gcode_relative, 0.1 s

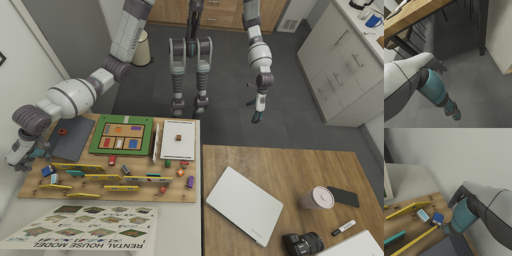R 571 -797 850, 0 0 -100, 39 -92 0, 34, tips 21 21 153, 22 95 155, 8 54 93. L 304 390 621, -14 -9 -99, -99 -3 15, 119, tips 22 14 152, 30 -130 154, 6 -130 154. Base. Camera 964 -267 1661, -49 17 -85, 20 98 8

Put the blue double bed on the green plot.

T1 G91 G1 X0.1 Y0.4 Z-10.8
